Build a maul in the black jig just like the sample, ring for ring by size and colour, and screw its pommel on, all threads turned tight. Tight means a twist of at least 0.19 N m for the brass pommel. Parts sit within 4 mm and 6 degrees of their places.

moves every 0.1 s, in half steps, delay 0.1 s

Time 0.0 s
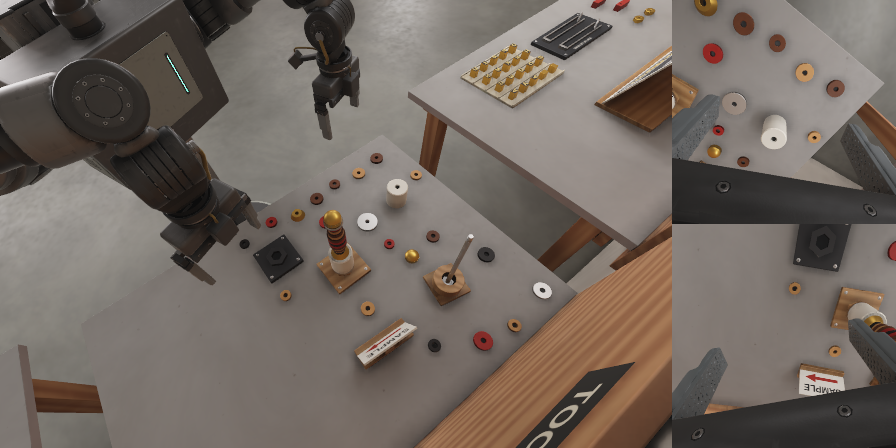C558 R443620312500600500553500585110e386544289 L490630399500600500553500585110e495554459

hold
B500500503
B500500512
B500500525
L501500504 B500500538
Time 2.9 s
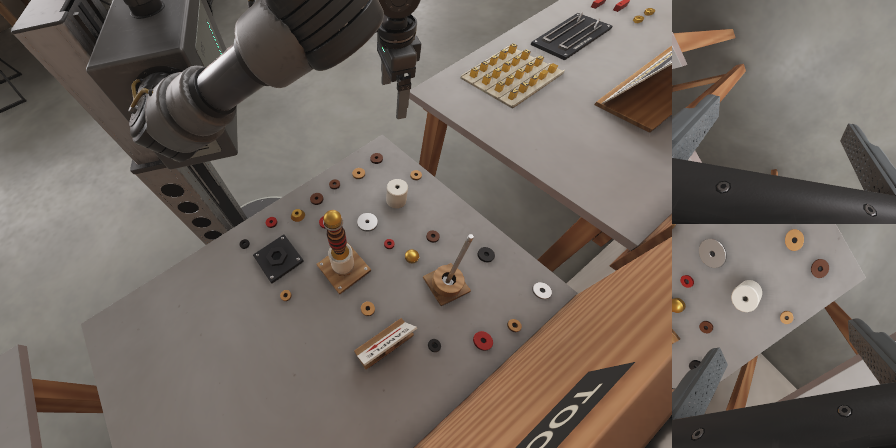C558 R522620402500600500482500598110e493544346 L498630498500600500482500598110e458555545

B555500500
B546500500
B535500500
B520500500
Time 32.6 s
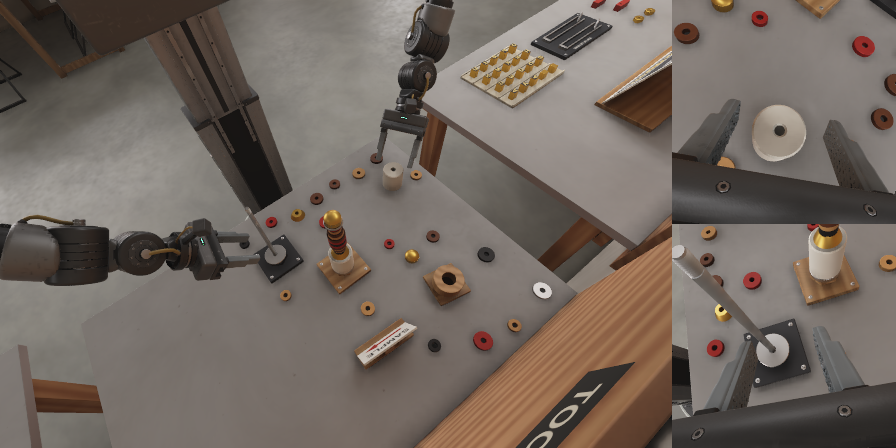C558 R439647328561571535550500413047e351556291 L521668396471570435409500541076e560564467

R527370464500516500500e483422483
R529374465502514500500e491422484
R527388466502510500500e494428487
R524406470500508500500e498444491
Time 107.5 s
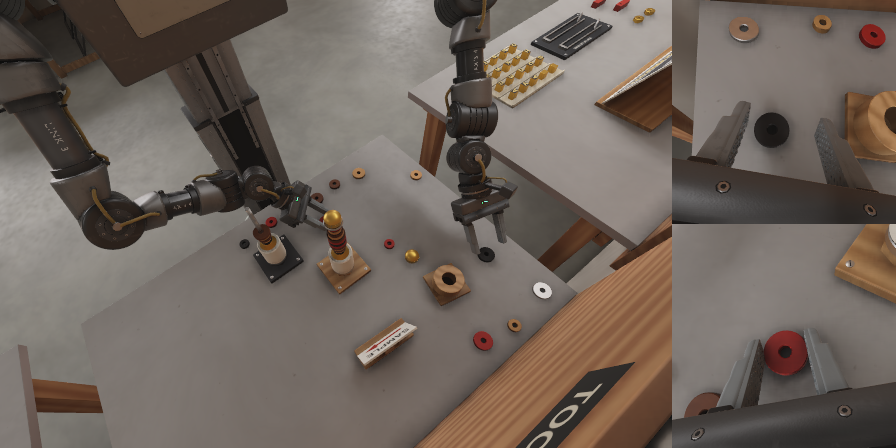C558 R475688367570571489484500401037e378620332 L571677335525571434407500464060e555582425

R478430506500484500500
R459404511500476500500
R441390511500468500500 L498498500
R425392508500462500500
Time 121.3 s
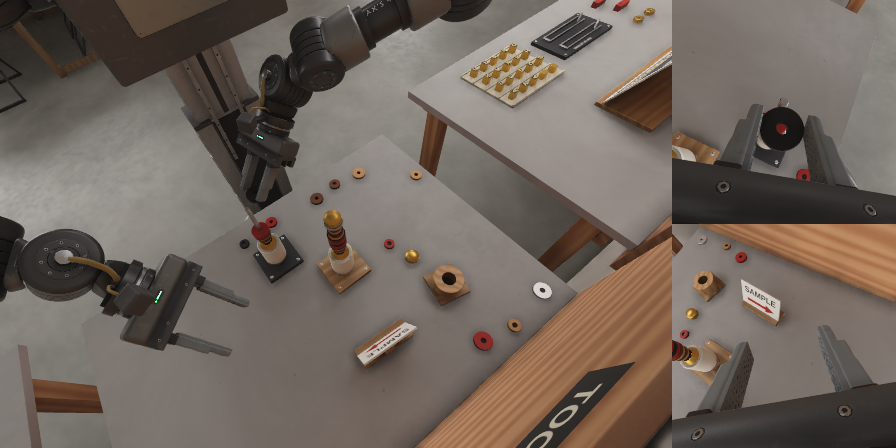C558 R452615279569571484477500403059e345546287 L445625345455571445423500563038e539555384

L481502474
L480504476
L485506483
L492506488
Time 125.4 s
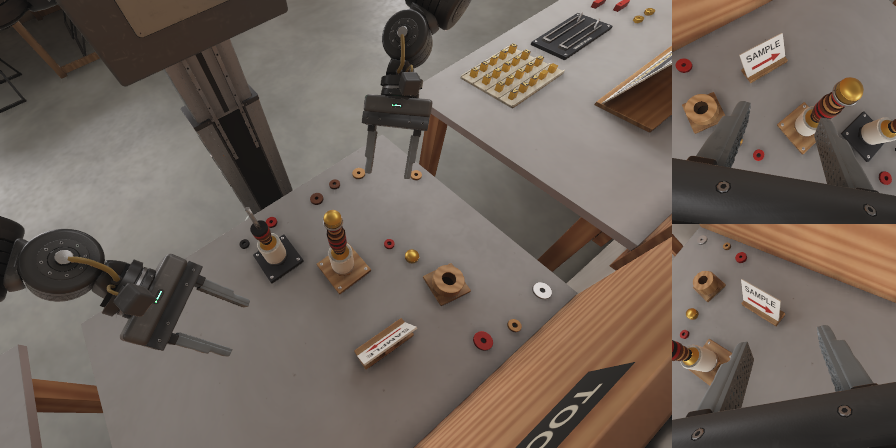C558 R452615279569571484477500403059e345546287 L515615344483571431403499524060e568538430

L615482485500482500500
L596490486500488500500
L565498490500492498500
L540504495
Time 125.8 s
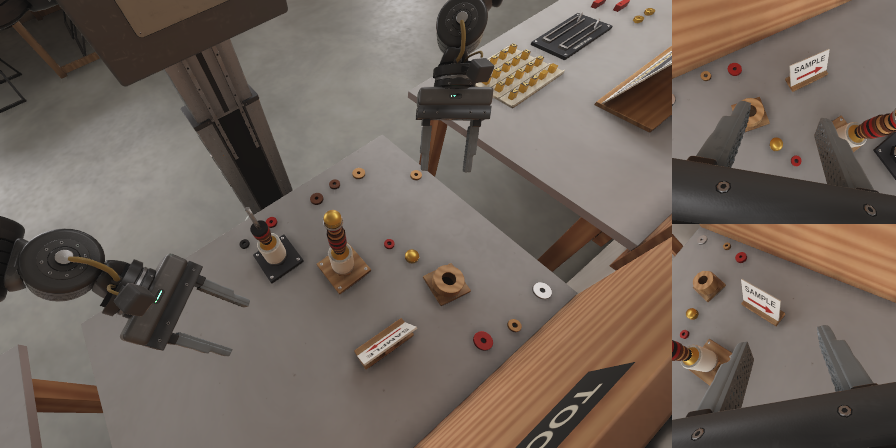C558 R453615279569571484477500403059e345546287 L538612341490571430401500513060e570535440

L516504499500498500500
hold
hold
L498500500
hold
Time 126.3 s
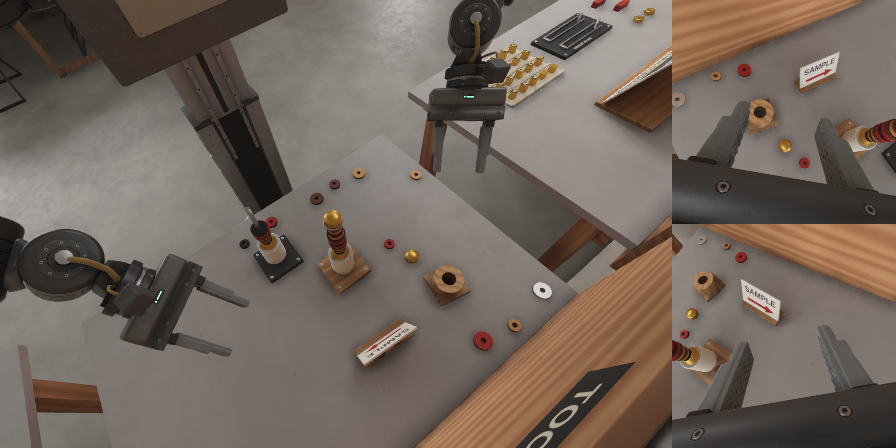C558 R452615279569571484477500403059e345546287 L541613341492571430401500512060e570535441

hold
L502506488500498500500e499500484
L507512475500496500500e495500471
L517524452500490500500
L523536431500486500500
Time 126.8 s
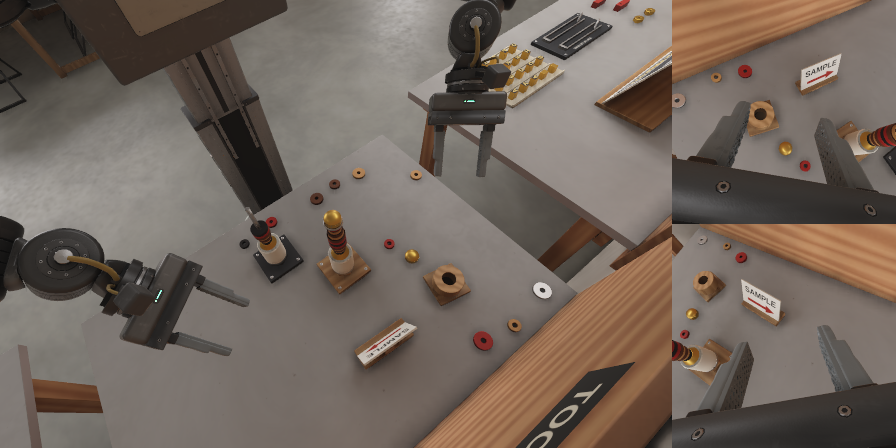C558 R452615279569571484477500403059e345546287 L542614338493571430401500510060e570535438

L529550410500480500500
L534560395500474500500
L538566387500468500500
L538566387498466498500e444552390
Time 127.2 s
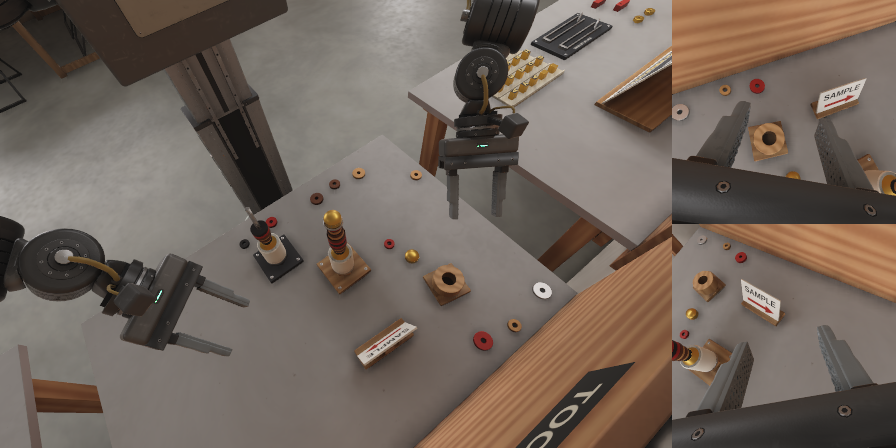C558 R452615279569571484477500403059e345546287 L548624320502571430400499497060e565542421

L537568391498468498500
L536566395498470498500
L532562406500474500500
L525552423500480500500
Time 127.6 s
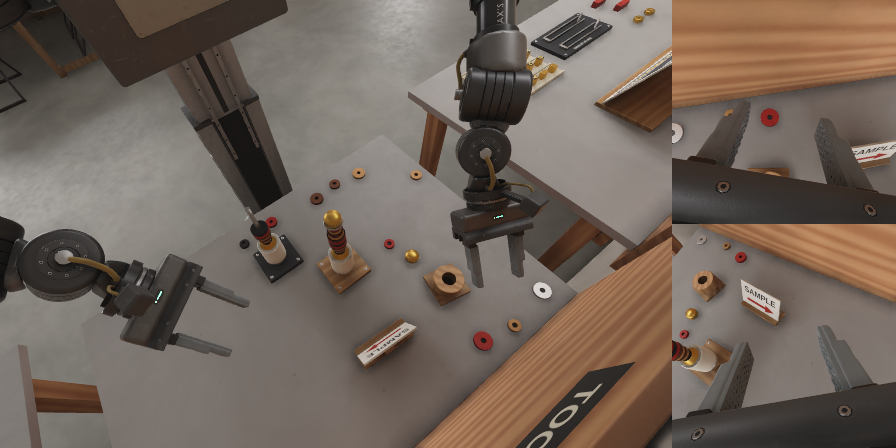C558 R452615278569571484477500403059e345546287 L556638297518571432403500474060e551555398

L518538450500488500500
L509526473498494498500
L506512491498496498500
hold
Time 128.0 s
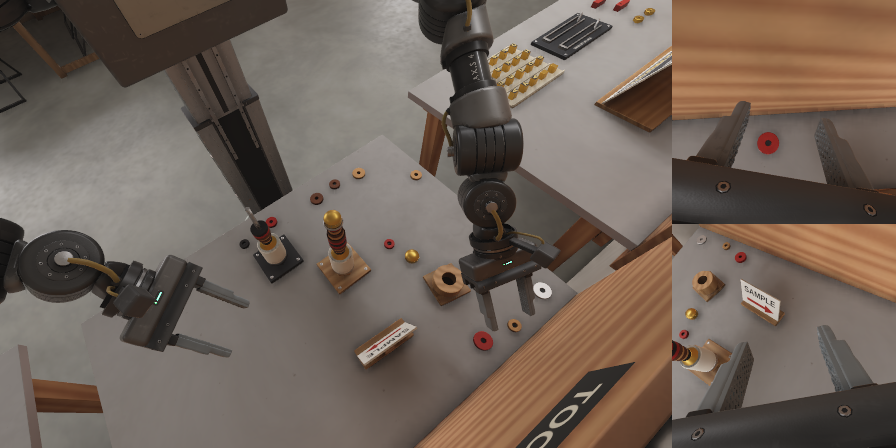C558 R452615278569571484477500403059e345546287 L559647285524571434406500465060e537565386

hold
hold
L500502500
R500508500e502504498 L500508500e498506498
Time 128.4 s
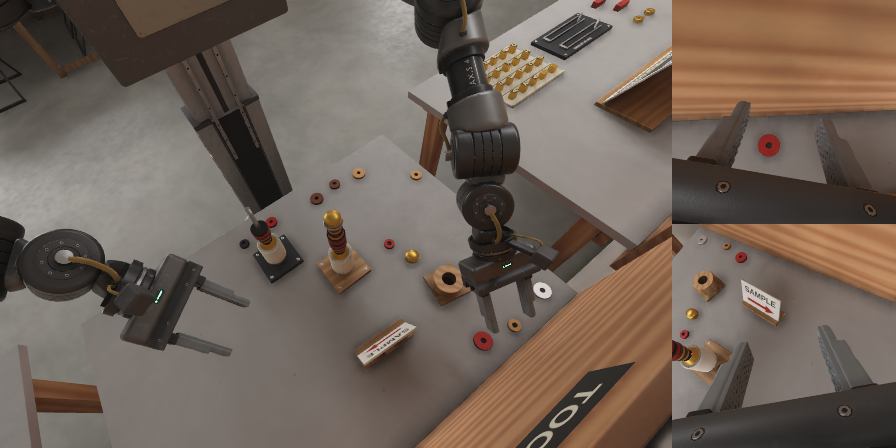C558 R452615279569571484477500403059e345546287 L560647285525571434407500464060e536566385

R500520500e502518498 L500520500e498518498
R500534500e502536500 L500534500e500534500
R500546500e500546500 L500548500e496548499
R500552500e502548500 L502552500e494552499
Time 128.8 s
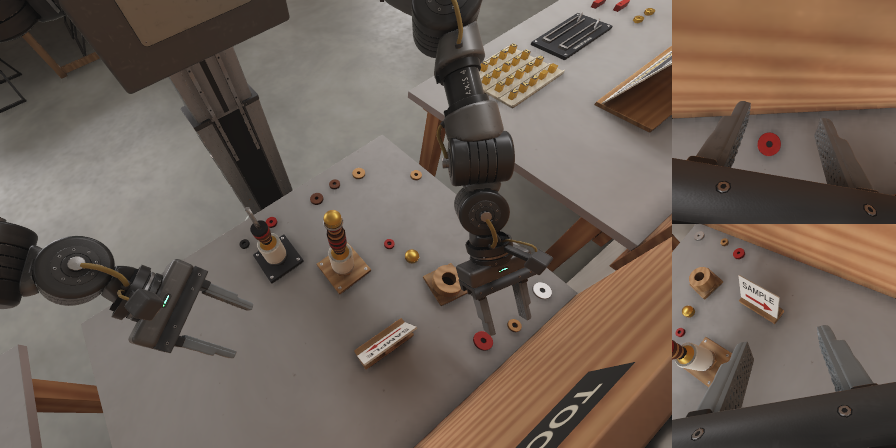C558 R452621279569571484477500403059e345550287 L560653285525571434407500464060e535570385

R500546500e502544500 L500546500e496544499
R500542502e502542500 L500540500e498540498
R500538502e502540500 L500538500e500540500
R500538500e502540500 L500538500e500540500
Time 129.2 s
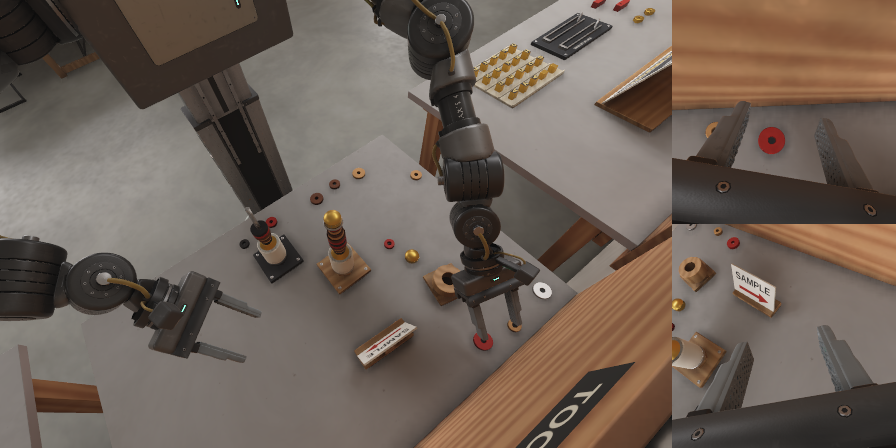C558 R452631279569571484477500403059e345559287 L560663285525571434407500464060e535580385

R500538500e502540500 L500538500e500540500
R500536500e500538500 L500536500e502538500
R500536500e502538500 L500538500e502538500
R500540500e502542500 L500542500e502542500
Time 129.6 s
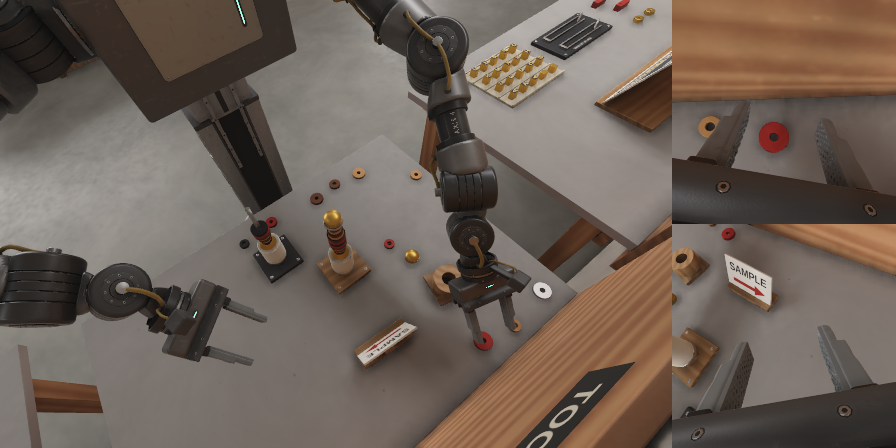C558 R452639278569571484477500403059e345568287 L560671285525571434407500464060e535588385

R502536502e500542500 L500536500e506538501
R502524500e500530500 L502522500e508524501
R500508500 Le506510501
L500500502
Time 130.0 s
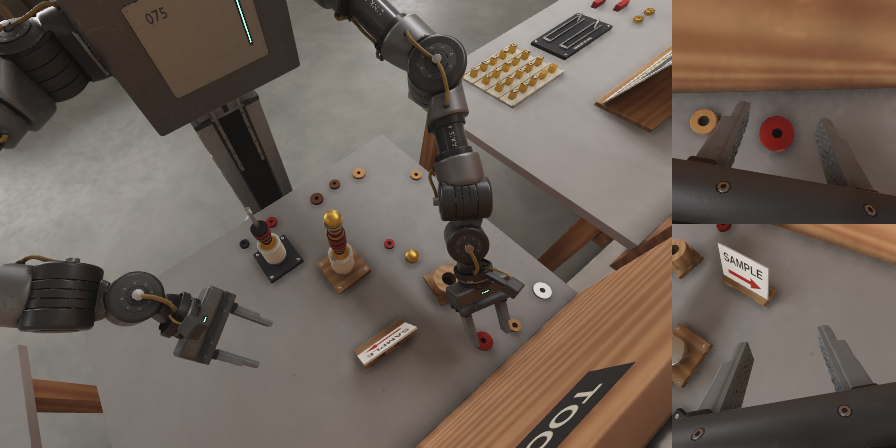C558 R453645278569570484477500403059e345576287 L560677285525570434407500464060e536595385

hold
hold
hold
L500512498
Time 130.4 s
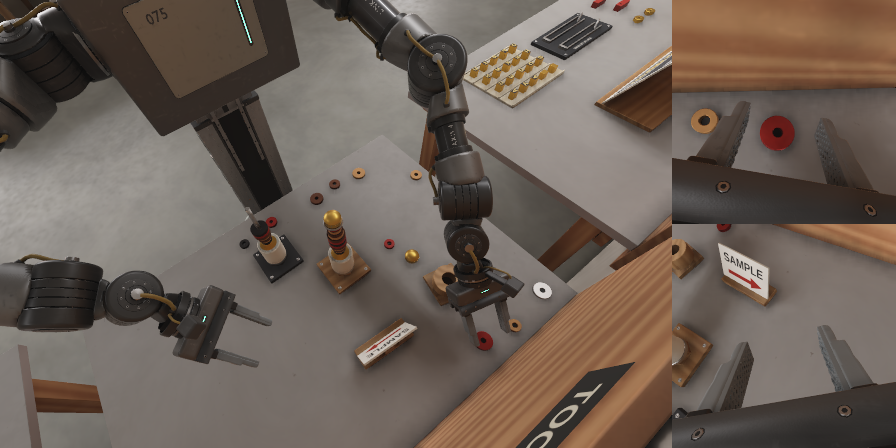C558 R452645279569570484477500403059e345576287 L560677285525570434407500464060e536595385

L501522496
L501538494
L501546494500500500500
L500546498
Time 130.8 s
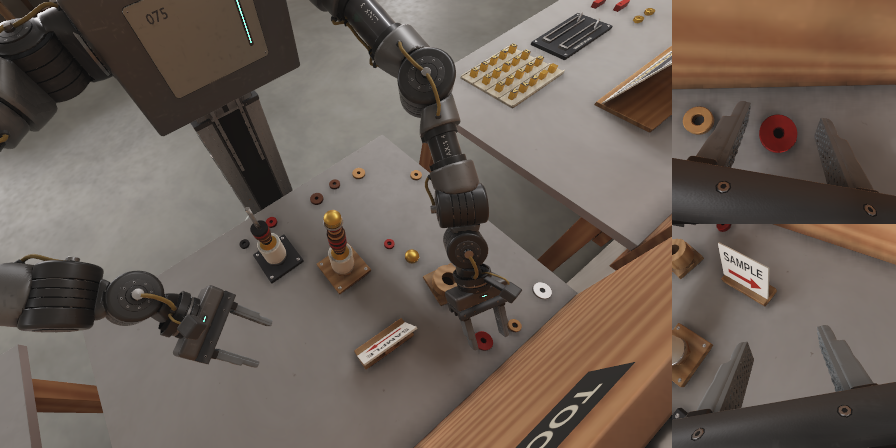C558 R452645279569571484477500403059e345576287 L560683284525571434406500465060e532600383

L500528500500500500460
L500514502500500500460
L500504500500500500460
L502500500500500500460
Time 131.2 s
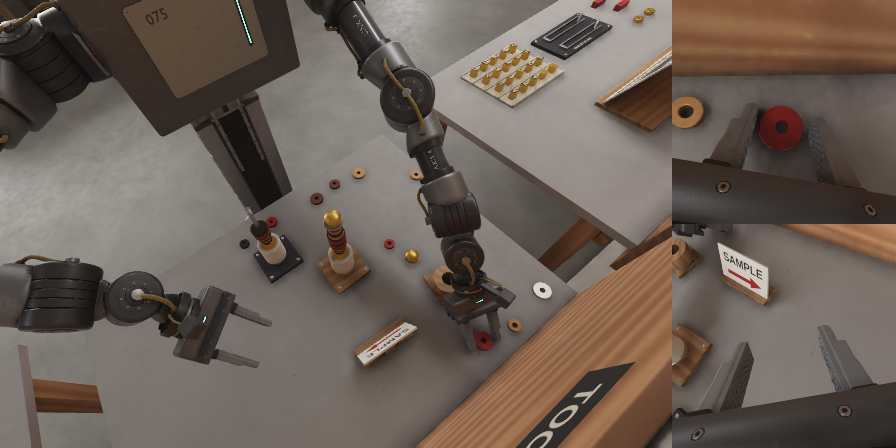C558 R452645279569571484477500403059e345576287 L560688284525571434406500465040e524606381

L500500500500500500490
L500500500500500500490
L500498500500500500490
L500482500500502500500
L498460500500506500500
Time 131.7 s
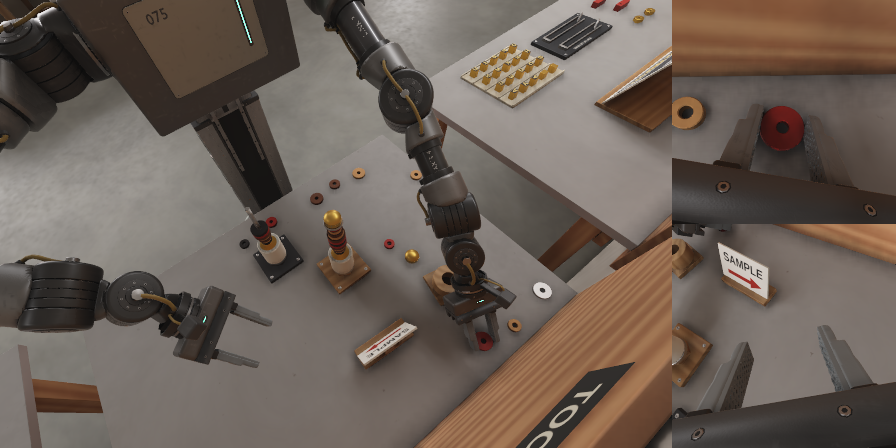C558 R452645279569571484477500403059e345576287 L560688284525571434406500465038e523607381

L488426498500512500500
L476400497500518500500
L458382496500524500500
L440380497500528502500
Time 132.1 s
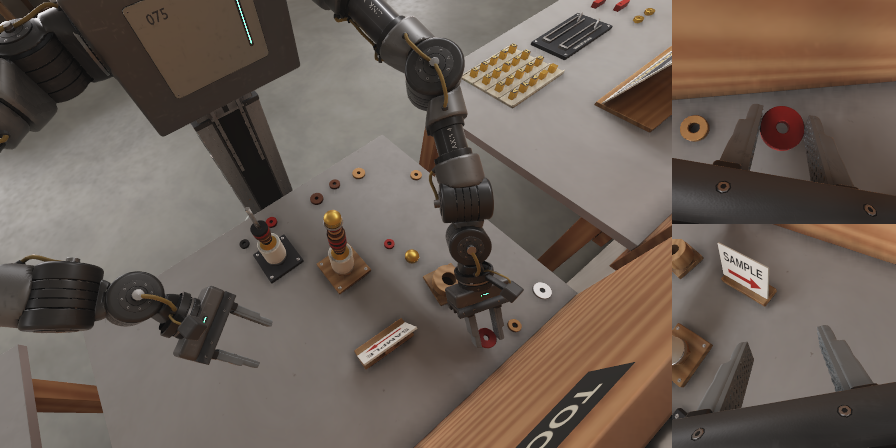C558 R453645279569571484477500403059e345576287 L558674283520571432404500472038e537594385

L421384497500530502500
L406394501502534500500
L395408506502536500500e513422505
L386418513500536500500
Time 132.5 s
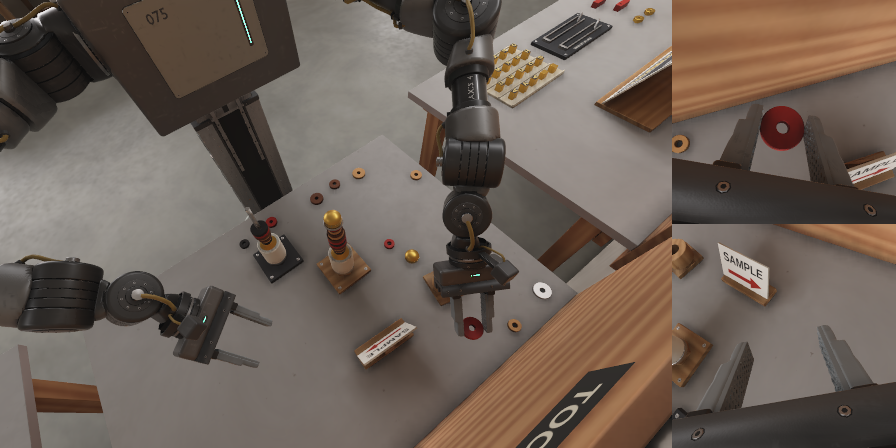C558 R452645279569571484477500403059e345576287 L542650283505571429400500493038e546575389

L378428522500536500500
L376438531502538502500
L372446541502540502500
L373454549500540500500
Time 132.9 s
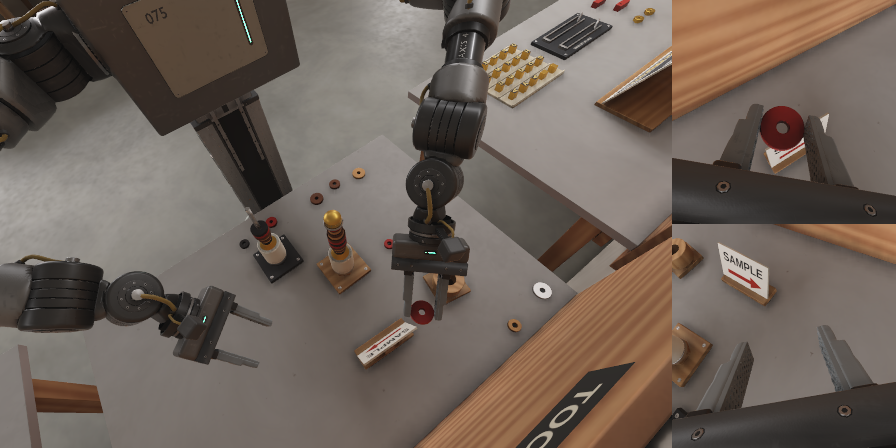C558 R452645279569571484477500403059e345576287 L518635287487571430402500518038e547563390

L375462558500538500500e499466504
L375468568502538500500e496466501
L379474579502538502500e497468504
L384478584500538502500
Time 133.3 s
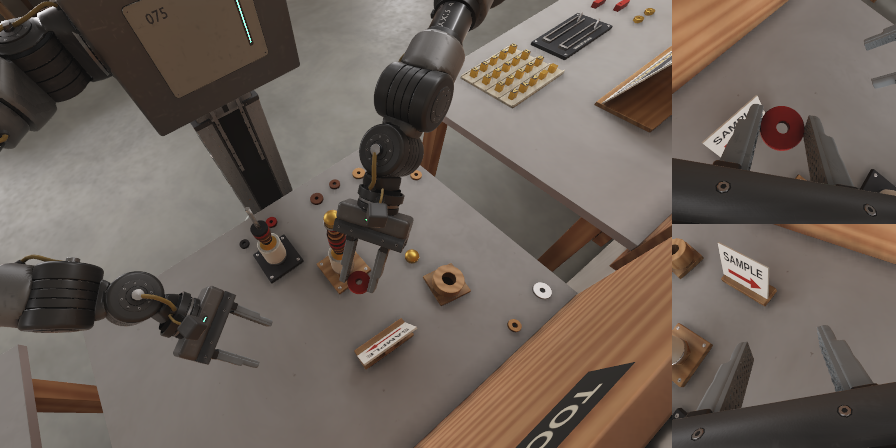C558 R453645279569571484477500403059e345576287 L492627299469571436410501544038e547555391

L391484593500536500500
L396488598502534500500
L401492603502532500500
L406496606502530500500e495490495
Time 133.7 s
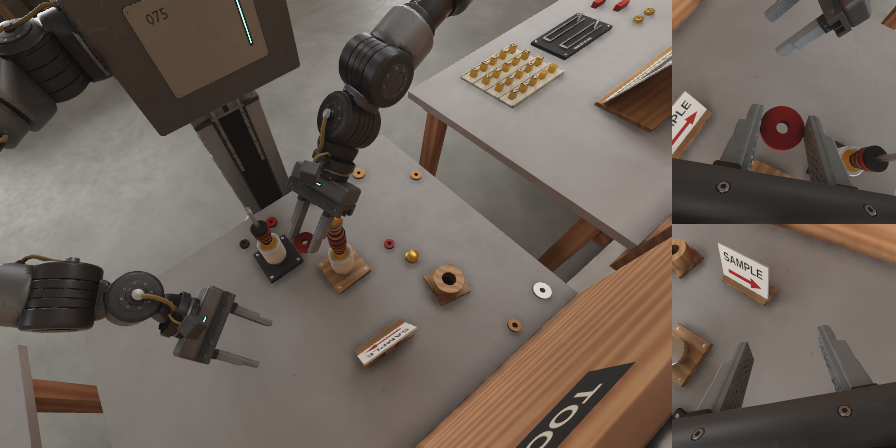C558 R453645279569571484477500403059e345576287 L470623318454571446424501565038e547551392

L415502606500528502500e488492490
L424508598500524502500e487500485
L442512568502516500500e485510481
L461514535502510500500e487516481
